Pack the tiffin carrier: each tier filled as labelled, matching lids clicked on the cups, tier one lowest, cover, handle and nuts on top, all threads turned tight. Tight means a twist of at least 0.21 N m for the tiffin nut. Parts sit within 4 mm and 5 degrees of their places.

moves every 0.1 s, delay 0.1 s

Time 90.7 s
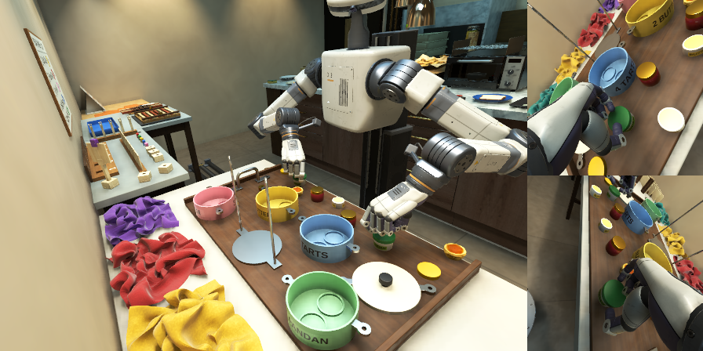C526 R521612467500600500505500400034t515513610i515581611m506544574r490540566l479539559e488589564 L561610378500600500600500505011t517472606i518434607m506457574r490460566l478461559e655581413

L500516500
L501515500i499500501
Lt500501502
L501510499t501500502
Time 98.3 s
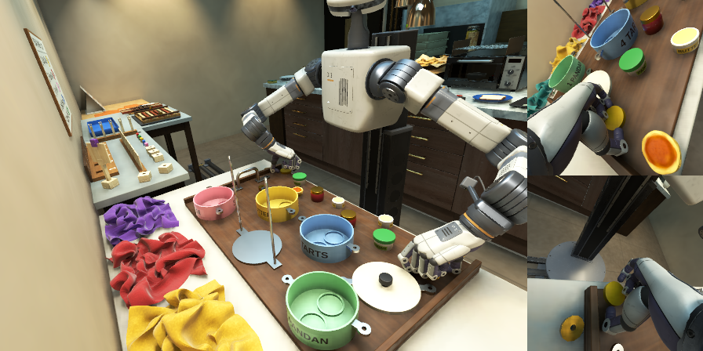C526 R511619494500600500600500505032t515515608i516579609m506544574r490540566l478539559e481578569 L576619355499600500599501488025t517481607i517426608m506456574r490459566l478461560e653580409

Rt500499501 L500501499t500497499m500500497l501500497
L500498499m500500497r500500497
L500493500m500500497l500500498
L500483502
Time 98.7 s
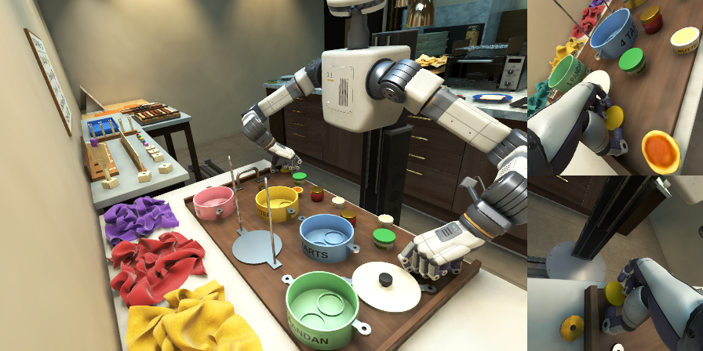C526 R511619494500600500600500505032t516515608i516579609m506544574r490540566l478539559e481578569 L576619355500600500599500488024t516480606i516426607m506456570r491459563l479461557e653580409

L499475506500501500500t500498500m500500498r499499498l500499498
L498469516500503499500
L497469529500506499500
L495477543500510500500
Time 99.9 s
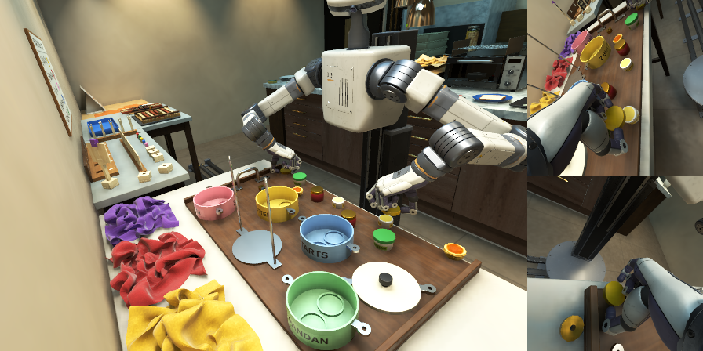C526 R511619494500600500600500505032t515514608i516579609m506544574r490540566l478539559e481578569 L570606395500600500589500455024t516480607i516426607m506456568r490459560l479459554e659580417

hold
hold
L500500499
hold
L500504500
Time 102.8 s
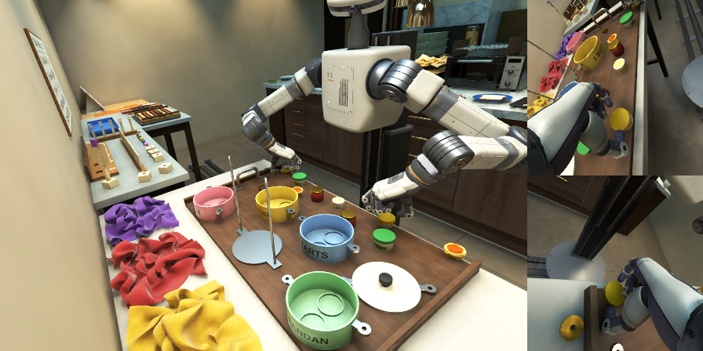C526 R511619494500600500600500505032t515515608i516579609m506544574r490540566l478539559e481578569 L570611398500600500589500455029t516484607i516423607m506457574r490459565l479461559e660582420

Lt501486499i501512500
Lt501487499i501512500
Li501511500
Li501505500
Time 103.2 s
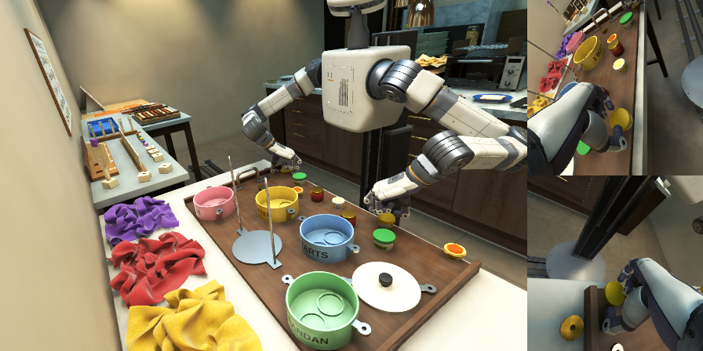C526 R511619494500600500600500505032t515515608i516579609m506544574r490540566l478539559e481578569 L570611398500600501589500455014t517473607i517432608m506457574r490460566l479461559e660582420

Rt501499500 Li500504500
Lt500503500
Lt500503499i501504499m500500498r500500498l500499498
Rt500499500 Lt500499500i500501500m500500501r500500501l500499500
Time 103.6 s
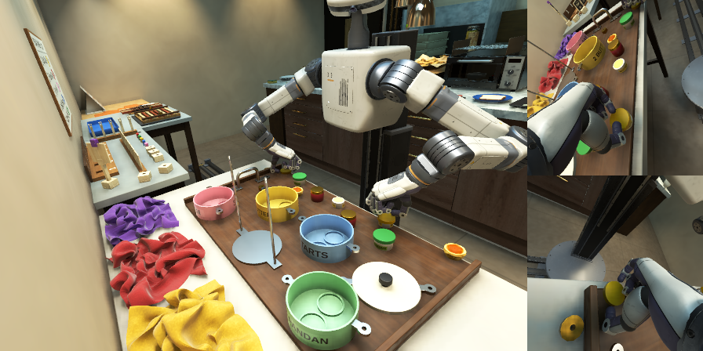C526 R511619494500600500600500505032t516514608i516579609m506544574r490540566l478539559e481578569 L570611398500600501589500455008t517470606i518438608m506457574r490460566l479461559e660582420

Lt500497499i500502499m500500499r500500499l500500499
Lt500496500i499499500m500500501r500500501l500500501
Lt500499500i500501500
L500501500t500499501i500499501m500500501
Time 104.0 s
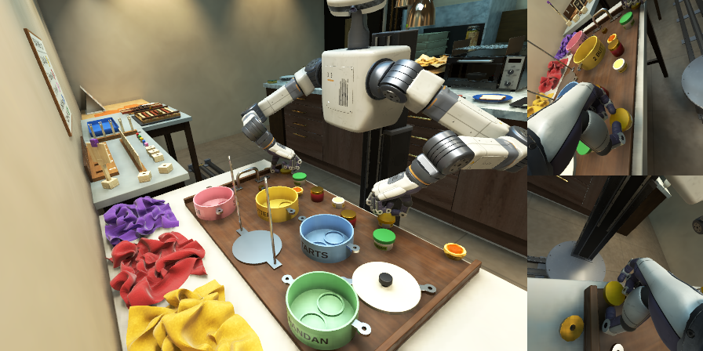C526 R511619494500600500600500505032t515514608i516579609m506544574r490540566l478539559e481578569 L570611398500600501589500455006t517469606i518439607m506457573r490460565l478461559e660582420

L500505500
L500511500i500499500
L500515500
Rt501499501 L500516500
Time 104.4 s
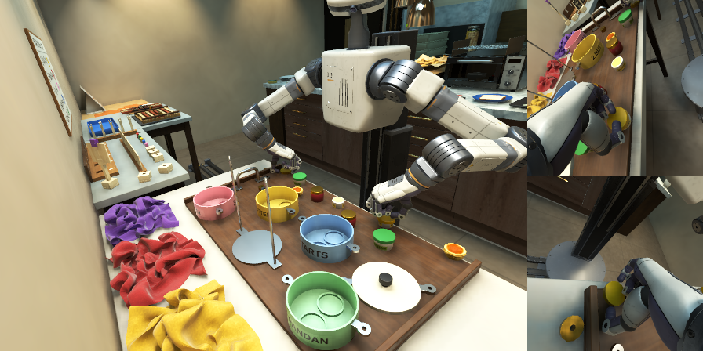C526 R511619494500600500600500505033t515514608i516579609m506544574r490540566l478539559e481578569 L570613398500600501589500455005t517468606i518439607m506457574r490460566l478461559e660582420

L501516500
L501513499
Rt501500501 L501508499t500501502i499498503
Rt500500501 L502502499t501500502i499499503m500500498r500500498l501500498
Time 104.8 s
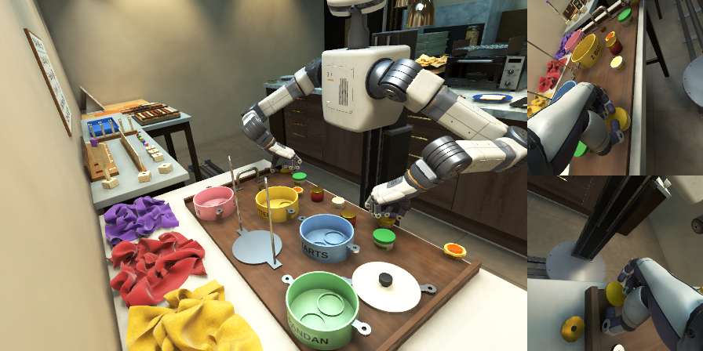C526 R511619494500600500600500505033t516514608i516579609m506544574r490540566l478539559e481578569 L570614398499600500589501455002t517466604i519440604m506457574r490460566l478461559e660583421

L502501499m500500497r500500497
Rt499500501 L501502499t501500501m500500497l501500497
Li500501501m500500497r500500497
Lm500500497l500499498
Rt499500500 Li500500501r500499498
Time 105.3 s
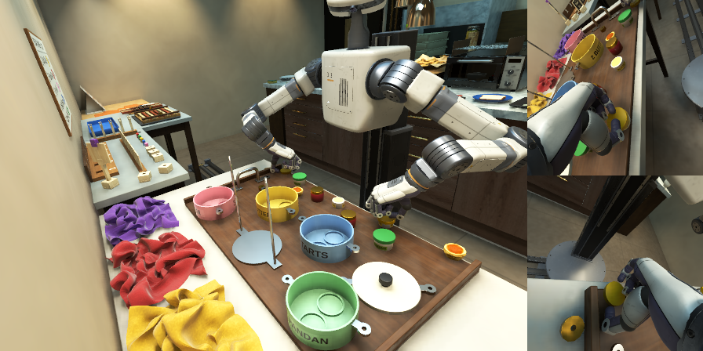C526 R511619494500600500600500505032t516514609i516579609m506544574r490540566l478539559e481578569 L570614398500600501589501455002t517465605i518440606m506457571r490460563l479461556e660582421

R500502499t500505498i501495499 L500497497t500502501i500498501m500500499r500499500
L498488494t499510505i498491503m500500502r500500502l500500502
R500503499 L493476486t498517504i497483503m500500505r500501503e493489480
R500502500t500505499i500494499 L488467476t498518502i497483502m500500505r500501503
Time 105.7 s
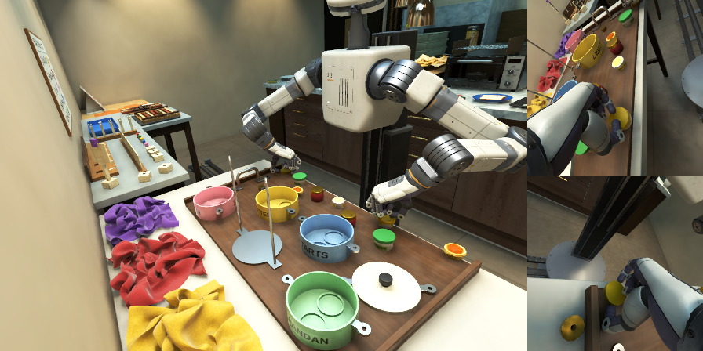C526 R511619494500600500600500505027t516517607i516576608m506544574r490540566l478539559e481578569 L570612397500600501589500455006t517468607i518438607m506457569r490459562l479460555e660582419

Rt500500499i500498499 L488470475r500500502l500500502
Rt500502499i500497498m500500498r500501498l501500499 L492483484r500500502
R500501500m500500497r500500497l501500497
Lr500500501l500501501
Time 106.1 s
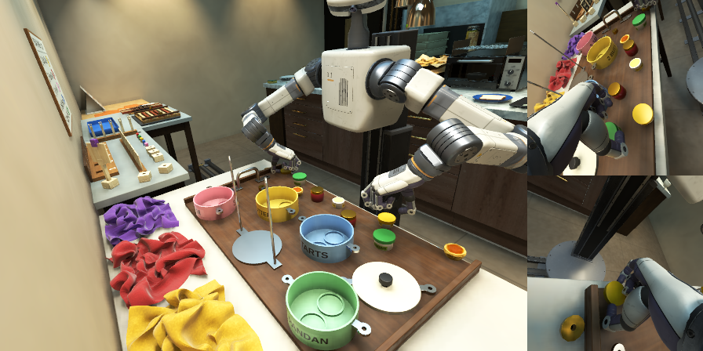C526 R511619494500600500600500505025t516519606i516574608m506544574r490540566l479539559e481578569 L566602389500600501589500455031t516485609i515421609m506457574r490460565l478460558e655577409

R500499500t500502500i500497500m500500497r500500497 L500500500499500500500
R500495500m500500497r500500497l500501498
R500487499
R501478498m500500497r500501498
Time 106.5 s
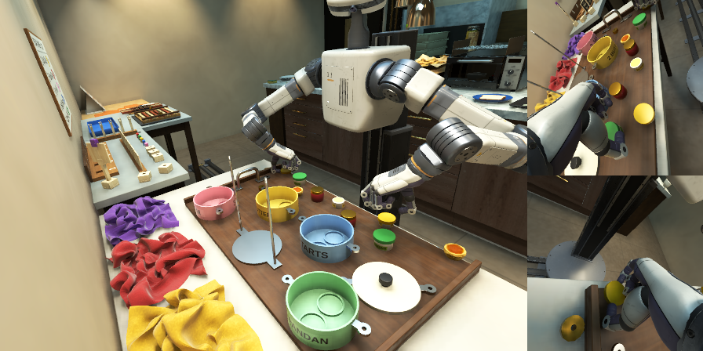C526 R511619494500600500600500505024t516520606i516574608m506544570r490540562l479539556e481578569 L566601389500600500589500455032t516486608i515421609m506457574r490460566l478461559e655577409

R504472491500501500500e492487489
R509469480500503500500
R512474475500508500500 L500500500
R511484477500514500500
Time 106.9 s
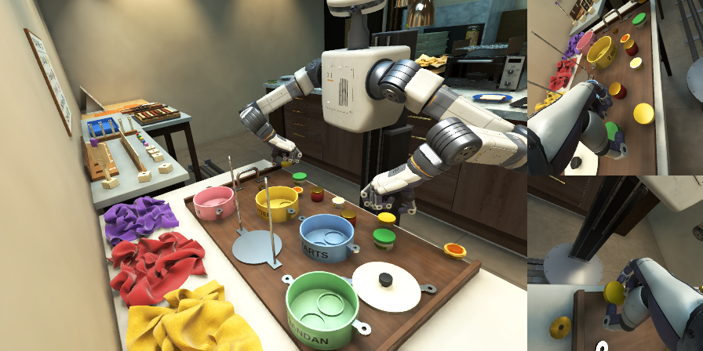C526 R512609491500600500600500503024t516519606i516574608m506544567r490541560l479540555e479574565 L566601389500600500589500455032t516486608i515421609m506457574r490460566l478461559e655577409

R510493479500519500500
R511498477500521500500
R514499471500521500500
R515499466500521500500
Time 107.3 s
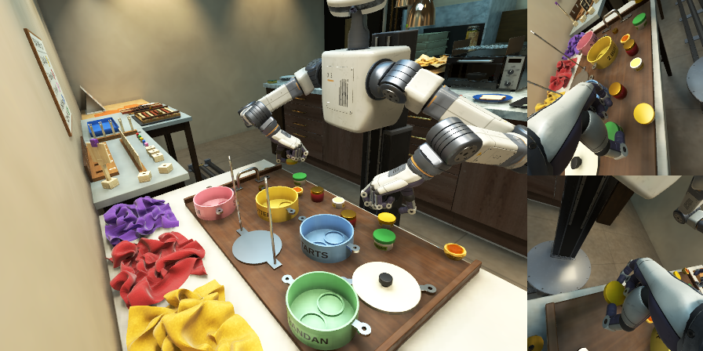C526 R517605482500600500598500481024t516519606i516574608m506544567r490541560l479540555e479574560 L566601389500600500589500454032t516486608i515421609m506457574r490460566l478461559e655577409

R516500464499521500500
R517500464499521500500
R518500465499520500500
R517500464500521500500
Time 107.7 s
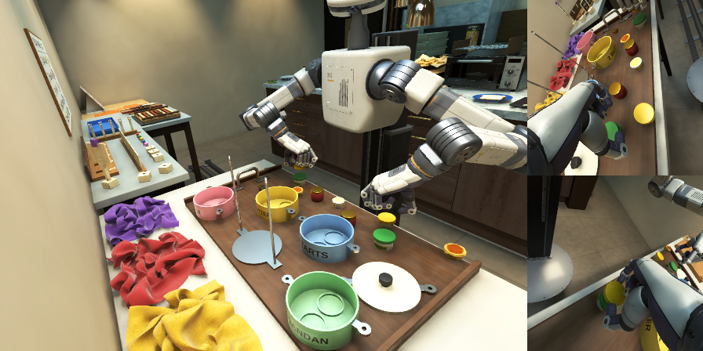C526 R523605468500600500589500454024t516519606i516574608m506544567r490541560l479540555e481575552 L566601389500600500589500455032t516486608i515421609m506457574r490460566l478461559e655577409

R517500464500521500500
R517500464499521500500
R517500465499521500500
R517500465499521500500
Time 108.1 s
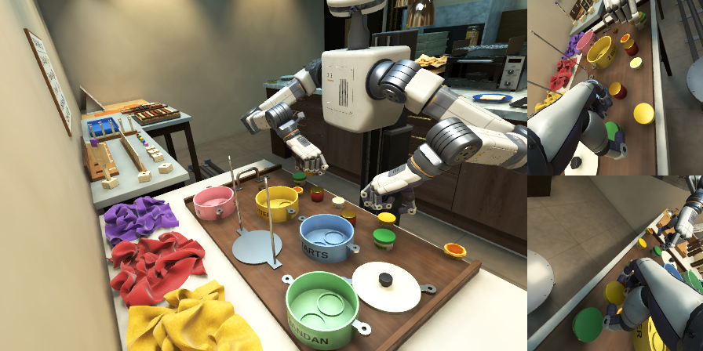C526 R530604454500600500573500431024t516519606i516574608m506544567r490541560l479540555e483577542 L566601389500600500589500455032t516486608i515421609m506457574r490460566l478461559e655577409

R517500464500521500500
R517501464500520500500
R516500467499521500500e510493471
R514500471499521500500e503483475
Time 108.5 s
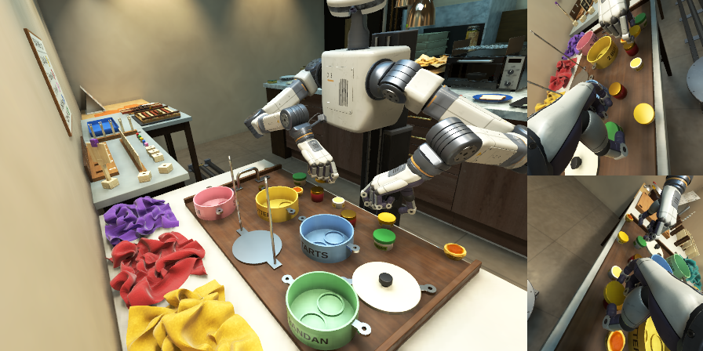C526 R537605440500600501551500414024t516519606i516574608m506544567r490541560l479540555e488577531 L566601389500600500589500455032t516486608i515421609m506457574r490460566l478461559e655577409

R511501477499519501500e500476477
R509502480500516500500e501478479
R509506482500512500500e502481482
R508512483e505489484
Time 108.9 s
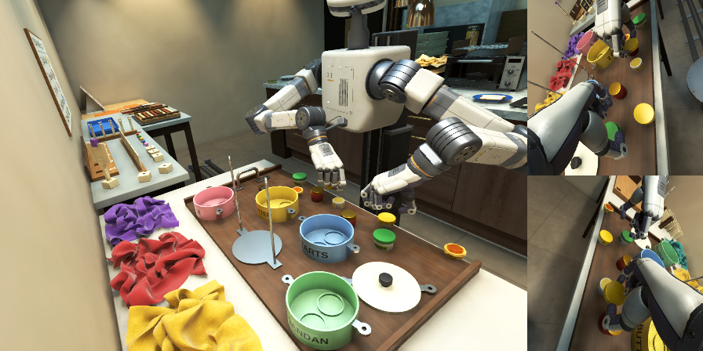C526 R542605430500600500527500404024t516519606i516574608m506544567r490541560l479540555e490570521 L566601389500600500589500455032t516486608i515421609m506457574r490460566l478461559e655577409

R506512487
R503507493
hold
hold
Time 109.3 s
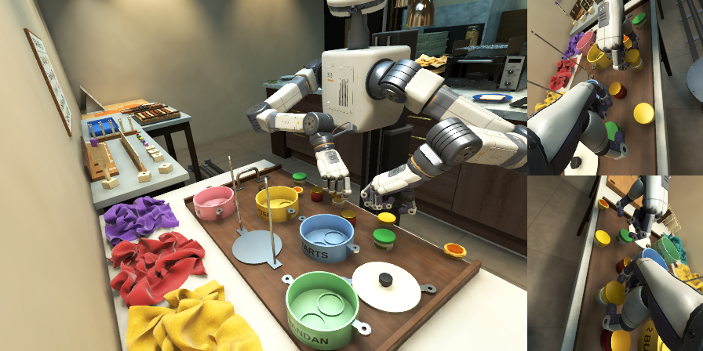C526 R545609425500600500522500402024t516519606i516574608m506544567r490541560l479540555e492567517 L566602389500600500589500455032t516486608i515421609m506457574r490460566l478461559e655577409

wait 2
Lt500501501i500499502
Lt501505507i499493509
Lt502513513i499484514
Lt500521514i500478512
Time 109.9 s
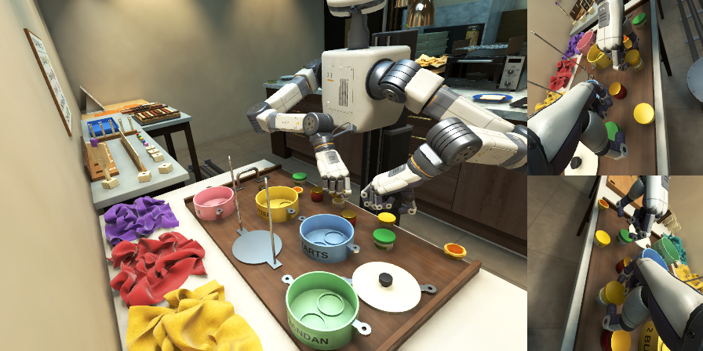C526 R545609425500600500522500403024t516519606i516574608m506544567r490541560l479540555e492567517 L566601389500600500589500455034t516487610i515418613m506457574r490460566l478461559e655577409

Lt500521508i501483506
Lt499513502i501491500
Lt499506499
hold
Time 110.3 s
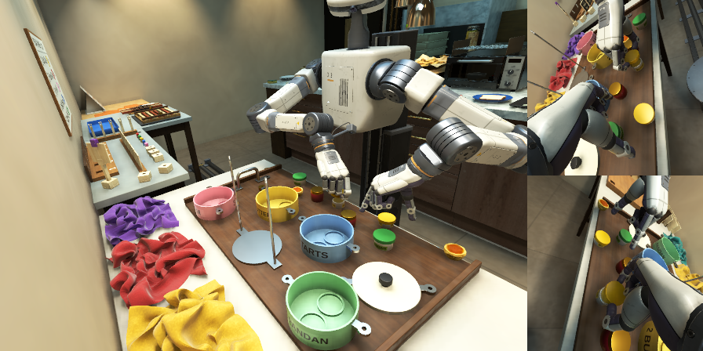C526 R545609425500600500522500403024t516519606i516574608m506544567r490541560l479540555e492567517 L566601389500600500589500455069t516510624i515396624m506457574r490460566l478461559e655577409

hold
R500507500 L499500498t499489501i500512500
R500514500 L498499495
R500517500 L496499492t500486501i500511500
R500513500 L495498490t500489500i500509500
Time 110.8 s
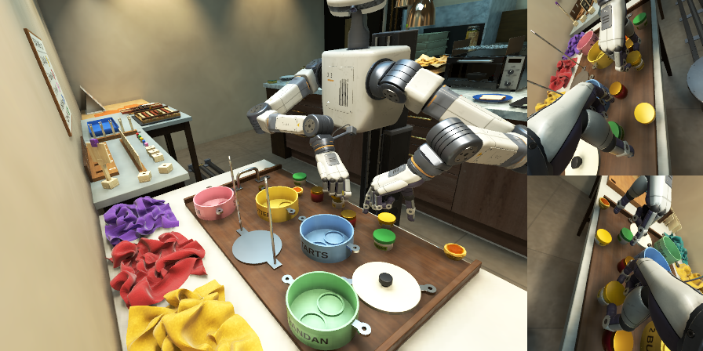C526 R545611425500600500522500403024t516519606i516574608m506544567r490541560l479540555e492569517 L566601388500600500589500455056t515504624i515408626m506457574r490460566l478461559e655577409

R501508500 L494498488t500489500i500506500
L494498486t500495500i500505500
R500500500 L493500486t500499500i500500499
L493501486t500496500i500505500m500500499r500499499l501500499
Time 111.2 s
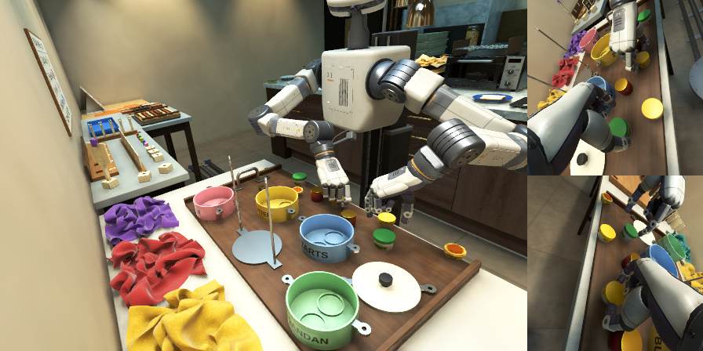C526 R545615425500600500522500403024t516519606i516574608m506544567r490541560l479540555e493571518 L564601384500600500589500454040t515491625i515416625m506457574r490460566l478461559e653575405

L495503489t500498500i500501500m500500501r500499500l501500500
L496505491t500497500i500505501m500500499r500500499
L498505495t500500499i500498500m500500501r500500501l500500501
L498504497t500501500
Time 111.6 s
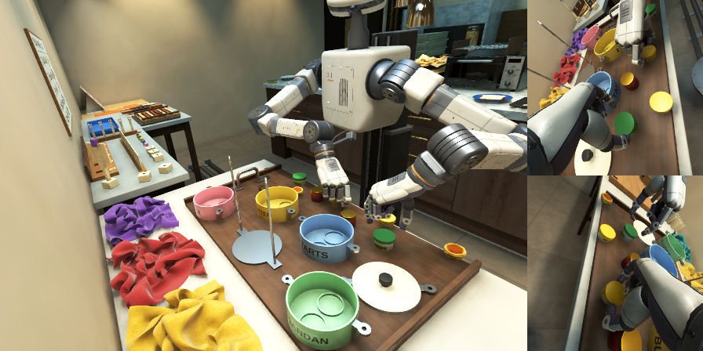C526 R545615425500600500522500403024t516519606i516574608m506544567r490541560l479540555e493571518 L562602379500600500589500454037t515490625i515418625m506457574r490460566l479461559e650574402

L499503499t500501500
Li500499500
hold
hold
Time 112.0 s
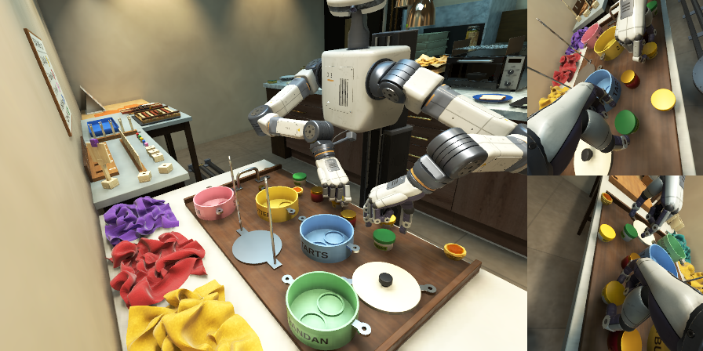C526 R545615425500600500522500403024t516519606i516574608m506544567r490541560l479540555e493571518 L561603378500600500589500455039t515490624i515416625m506457574r490460566l479461560e650574402

Rt499501500i500498500 L501507501
Rt499500500i500499500 L501514501
Rt500498500i500502500 L501518500
R500499500t500497501i500503500 L500517500
R500493500 L500511500
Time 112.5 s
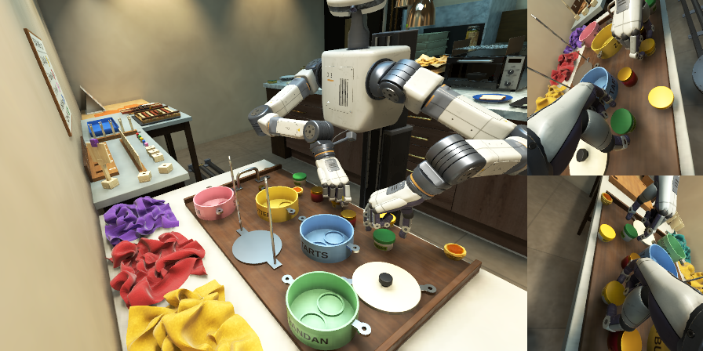C526 R545615425500600500522500403026t516519607i516575608m506544567r490541560l479540555e493571518 L561607378500600500589500455039t515490624i515416625m506457574r490460566l479461560e650575403

R501487500i500502499
R501488500t500499500m500500503r500500502l500500502
Rm500500505r500500503l500499503
Rm500500506
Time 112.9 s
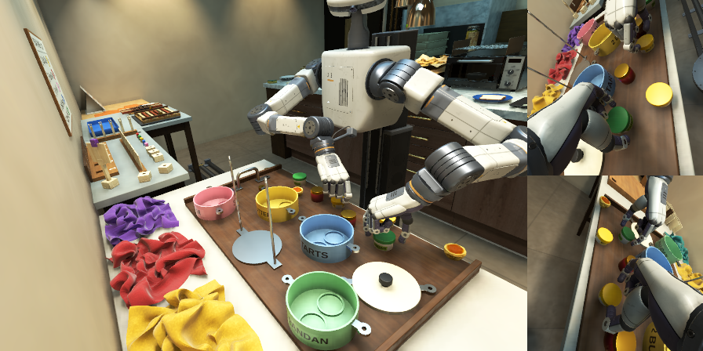C526 R545611425500600500522500403029t516516608i516577607m506544567r490541561l479540555e492569517 L561610378500600500589500455039t515490624i515416625m506457574r490460566l479461560e651576404

Rr500500502l500499503
Rr500500502
Rt501510499i501489500m500500501r500499503 Lt500490500i500505500
Rt501511499
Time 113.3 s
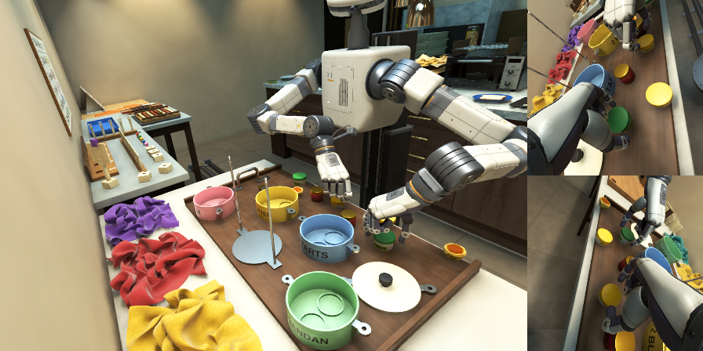C526 R545611425500600500522500403030t516516607i516578607m506544573r490541564l478539559e492569517 L561610378500600500589500455038t515490624i515417625m506457574r490460566l479461560e651576404

Rt501512499i501488500 Lt500496500i500505500
Ri501495500 Lt500497500i500505500
Rt501504500i501496501 Lt500499500i500503500r500500499
Ri500496500 Lt500495499i500504499m500500497r500500497l500500498
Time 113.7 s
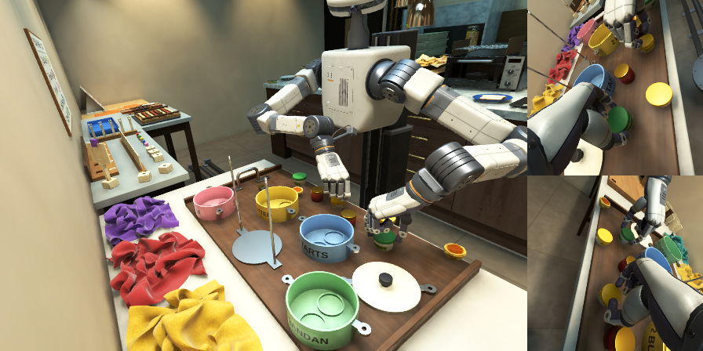C526 R545611425500600500522500403011t517529606i518565607m506544574r490540566l478539559e492569517 L561610378500600500589500455029t515484625i515422625m506457574r490460566l479461560e651576404

Rt500495500i500498500r500500499 Li500503500
Rt499498499i500496499m500500498r500500498l501501498 Lt500494499i500505500m500500497r500500497l501500497
Rt500501500i500499500m500500501r499500500l501500500 Lm500500497r500500497
Rt500503499i500498499m500500499r500501499l500500499 Lm500500497l500500498
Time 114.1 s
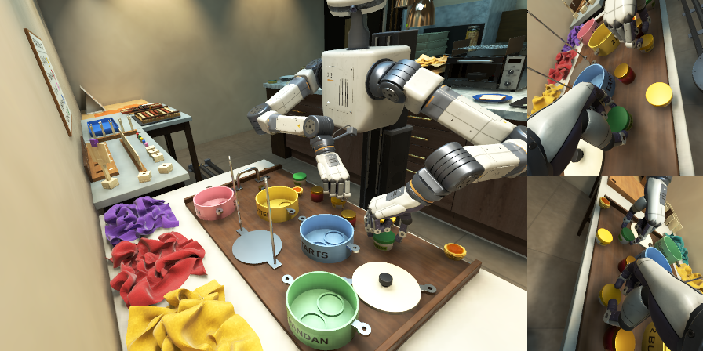C526 R545611425500600500522500403011t517527606i518562607m506544573r491540565l479539558e492569517 L561610378500600500589500455028t515482624i515422626m506457571r490460563l479461557e651576404

Rt500503500i500501500m500500502r500500501l500500501 Lm500500497r500499498l500500498
Ri500499500m500500501
R500503500t500501500i500498500m500500498r500500498l500500499 L499493499e500495497
R500508500i500499500m499500500r500500501l500500501 L499481499m500499499r499499499l500499499e499492494
R500513500t500501500i500501500m500500501 L494467495e493487486
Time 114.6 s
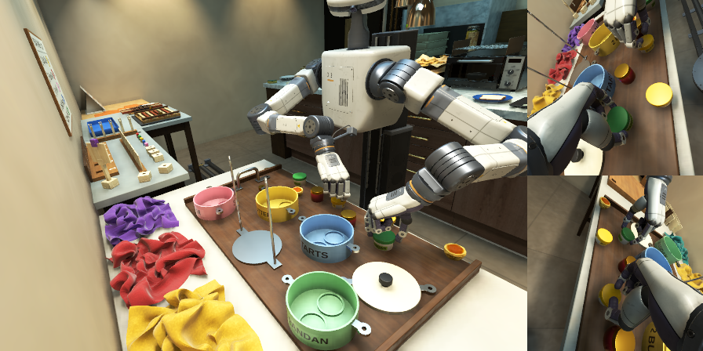C526 R545611425500600500522500403006t517531606i518561607m506544574r490540565l479539559e492569517 L561609378500600500589500455028t515482624i515422626m506457568r491459561l479461555e651575404

R500516501m500500502 L487457488e484481477
R500516501t500501500 L476457478500502500500e475469467
Rt500499502i499502502 L466467468501506500500
R499512500t501501501i500499501m500500499r500500499l500500499 L459481462501509500500
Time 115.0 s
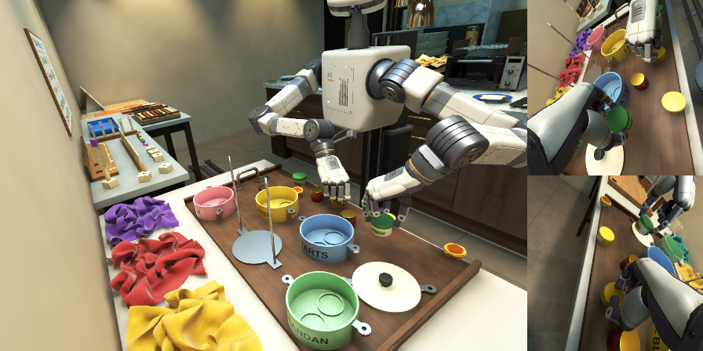C526 R546614425500600499522499403004t517533604i518561606m506543574r490540566l479539560e493571518 L557594374500600500589500454028t515482624i515422626m506456567r490458560l478460554e646568395

R499506500m500500497r500500497l500500497 L456493459501509500500
R499502500l501500497 L459499460500507500500
R499502501m500500497r500500497 L462500460500506500500e445412479
Ri500499501m500500497r500500497l501501498 L462500460499505501500e433425487
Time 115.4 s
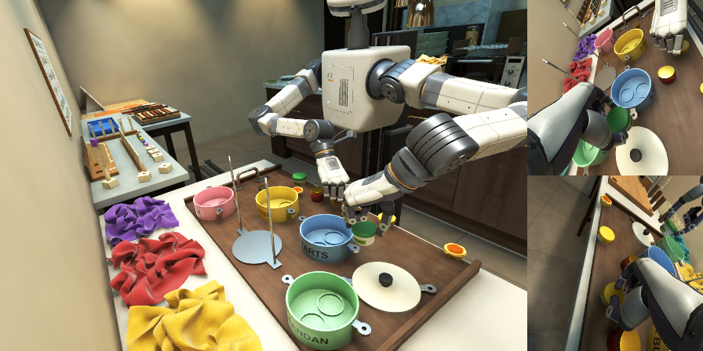C526 R546614425500600500522499403003t517534604i519560605m506544572r490540564l479539557e493571517 L541590359501600501583500444028t515482624i515422626m506456567r490458560l478460554e630542381

Rm500500497 L458504462499507501500e421454493
Rt500500501i500500501r500501498l500501498 L457506462499507501500
Rl500500499 L466513472500505501500
Rm500500501r499501500l500500501 L478518482
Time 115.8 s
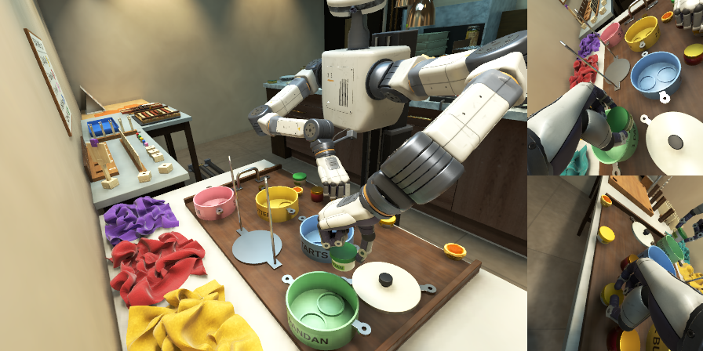C526 R545614425500600500522500403002t518534605i519559606m506544569r491540561l479540555e493571517 L527590344500600500578500437028t515482624i515422626m506456567r490458560l478460554e602521376

Rr499500501 L492515491
Rt500499501i499501502m500500502r500500502l500499502 L499507496499500500500
L500501499
Rm500500502
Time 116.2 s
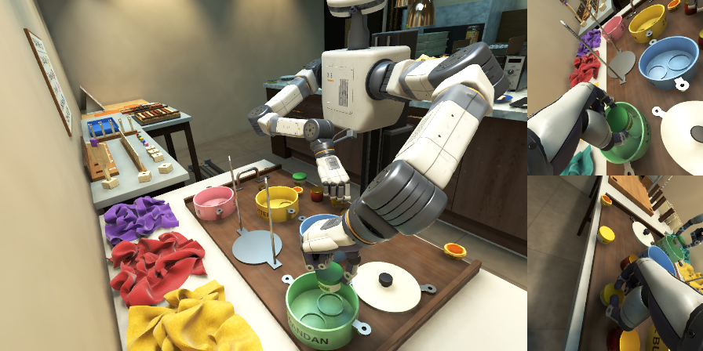C526 R545613425500600500522500403002t518534605i519559606m506543570r490541562l479540556e493571517 L521595339500600501576501435028t515482624i515422626m506456567r490458560l478460554e590525376

Rr500500501
Rl500500501
hold
Rm500500501
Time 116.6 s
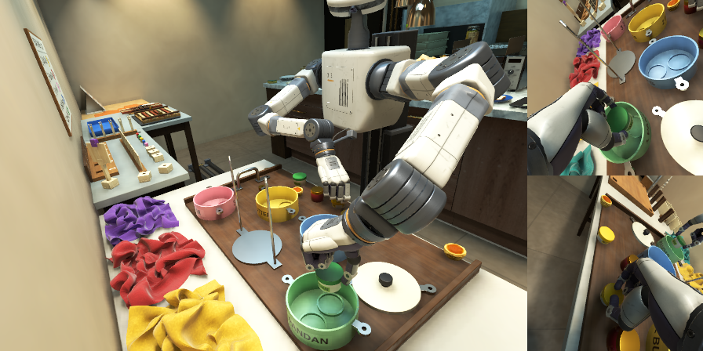C526 R546613425500600500522500403002t518534605i518559606m506543571r490540563l479539557e493571517 L521595339500600500576500435028t515482624i515422626m506456567r490458560l478460554e590525376

R499499501t500498501i500503501r500500501 L500500500500499500500
R497491502t499491503i498509502m500500502l501500501 L501501500500497500500e502495500
R494480505500499500500t498484503i497517503r500500502 L502502500500496500500e504496499
R489468511500496500500t498485502i497517502m500500502l500500502e485478508
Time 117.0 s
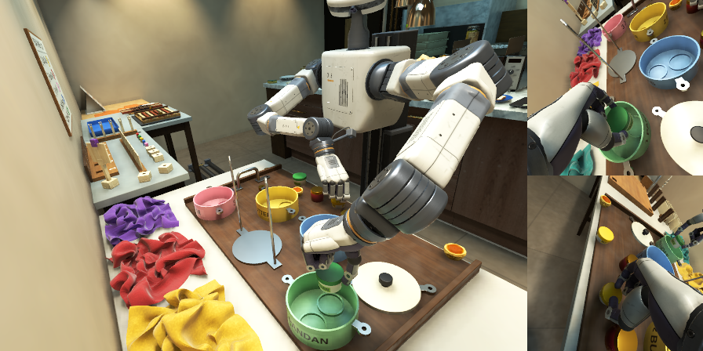C526 R545611426500600500522500403010t517529607i517565608m507543573r490540564l479539558e492570518 L521595339500600500578500437028t515482624i515422626m506456567r490458560l478460554e591524376

R483461516500493500500t499488501l500500501e478462512
R481458518500492500500e476457516
R480457518500492500500i500502500e478453518
R481459518500493500500e482459519
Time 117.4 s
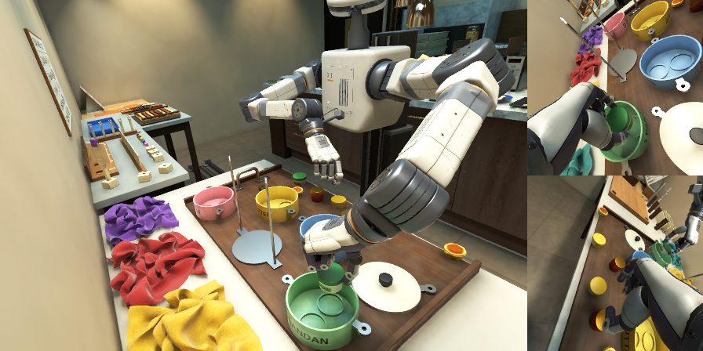C526 R538596432500600500531500405031t516515609i515579610m506543574r490540566l479539559e485558522 L521596339500600500579500438028t515482624i515422626m506456567r490458560l478460554e592523376

R483464516500494500500e487468517
R488473512501495500500e492483513
R492482508501496500500
hold
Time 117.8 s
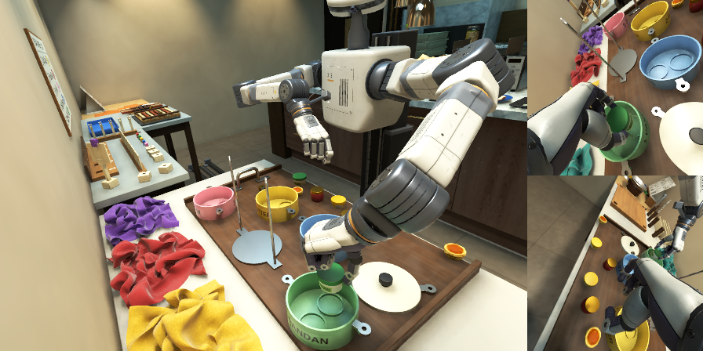C526 R532583437500600500538500408032t516514609i516580610m506543574r490540566l479539559e479545528 L521596339500600500579500438028t515482624i515422626m506456567r490458560l478460554e592524376

hold
hold
R500500500
hold
R500500501
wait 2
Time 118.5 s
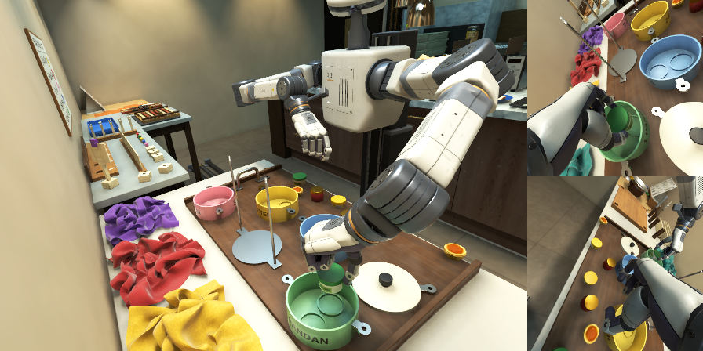C526 R532582438500600500539500408032t516514609i516580610m506543574r490540566l479539559e478544529 L521596339500600500579500438028t515482624i515422626m506456567r490458560l478460554e592523376

hold
R500502500 L500502500
R500508500e500508501 L500508500e498508500
R500517500e500517501 L500516500e498517500
R499524500e500524501 L500523499e499525500
R499523499e500524501 L499524499e500525500
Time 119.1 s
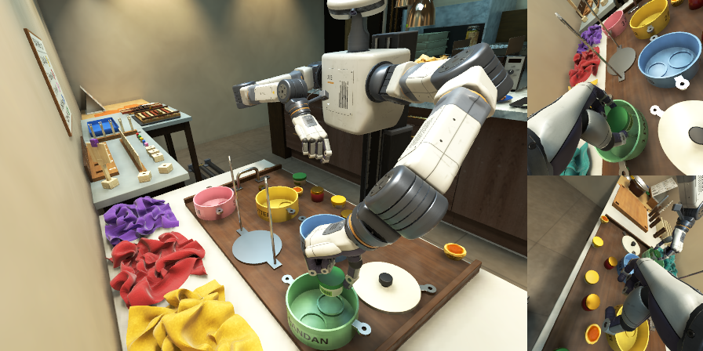C526 R532586438500600500539500408032t516514609i516580610m506543574r490540566l479539559e478547529 L522599339500600500579500438028t515482624i515422626m506456567r490458560l478460554e591526376

R500520500e500521501 L500521500e500521500
R501512500 L500512501e500513499
hold
R500500500
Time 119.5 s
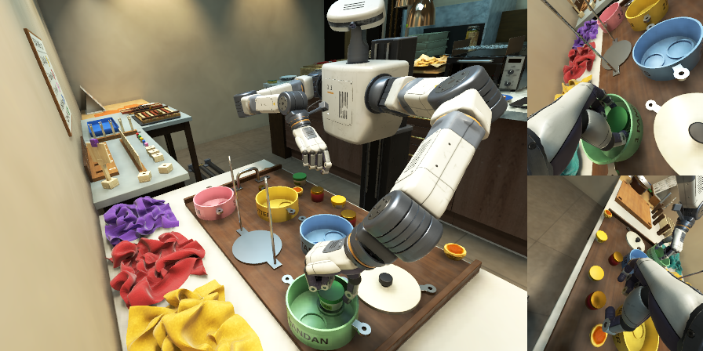C526 R532593438500600500539500408032t516514609i516580610m506543574r490540566l479539559e478555529 L521607339500600500579500438028t515482624i515422626m506456567r490458560l478460554e591535376

hold
hold
hold
hold
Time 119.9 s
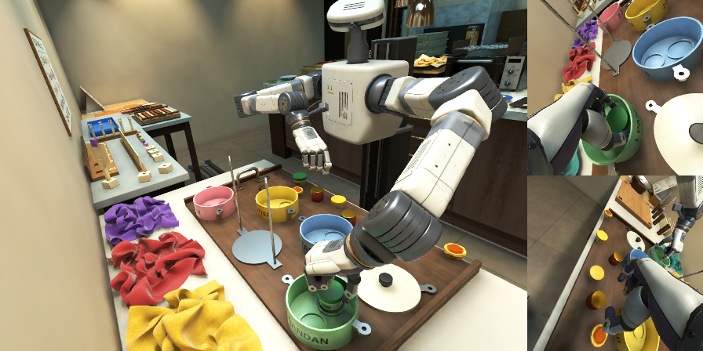C526 R532593438500600500539500408032t516514609i516580610m506543574r490540566l479539559e478555529 L521607339500600500579500438028t515482624i515422626m506456567r490458560l478460554e592535376

hold
L500504500
L500508499
L500507499
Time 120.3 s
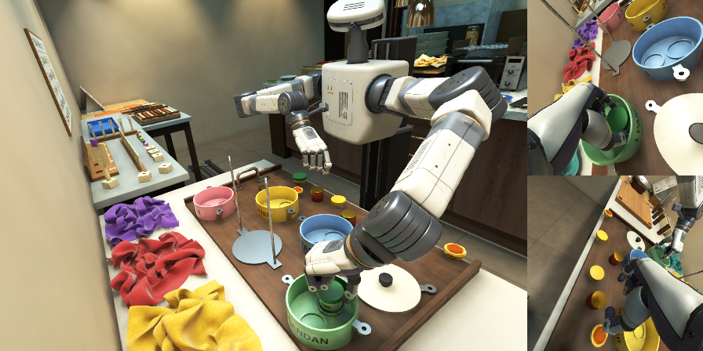C526 R532593438500600500539500408032t516514609i516580610m506543574r490540566l479539559e478555529 L521607339500600500579500438028t515482624i515422626m506456567r490458560l478460554e591535376

hold
hold
L500501500t500497500i501504500
Lt500499500i500501500
L500501500t500501500i500499500
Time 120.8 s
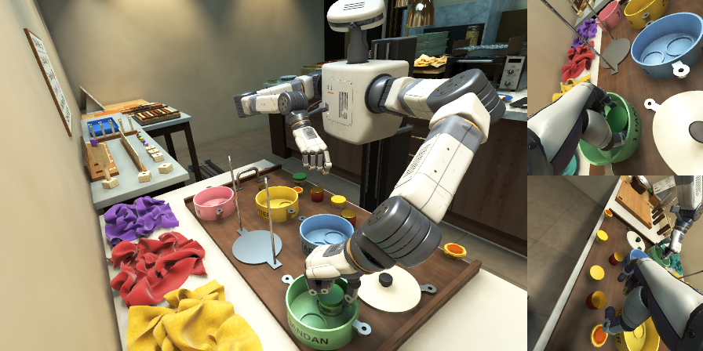C526 R532593438500600500539500408032t516514609i516580610m506543574r490540566l479539559e478555529 L521609339500600500579500438029t515482624i515422626m506456567r490458560l478460554e591536376

Lt500503500i500497500
Lt500503500i500497500
Li500497500
Li500499500
Lt501502500
L500499500t501503500
L500491500
